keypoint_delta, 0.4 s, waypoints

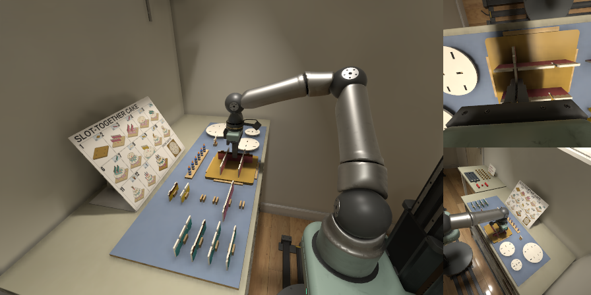R 42 463 737, 0 100 0, -25 0 -97, 3. Base. Camera 518, -2 50 86, 100 3 0

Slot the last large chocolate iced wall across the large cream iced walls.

R499500500502501510497501491
